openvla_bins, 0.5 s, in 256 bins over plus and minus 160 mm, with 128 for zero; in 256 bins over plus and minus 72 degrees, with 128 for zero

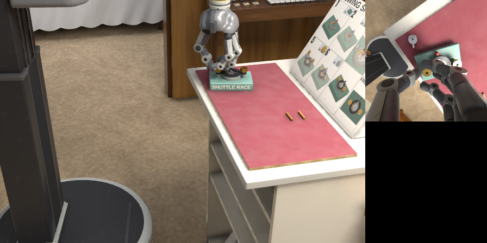R 107 -177 1542, 1 86 51, 94 17 -31, 28, tips 0 -25 176, 30 -4 167, 0 27 178, -30 -4 167. Base. Camera 717, -1 -86 -51

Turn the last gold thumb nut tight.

128 128 126 128 48 81 48 128 128 128 128 128 128 128 128 128 128 128 128 128 128 128
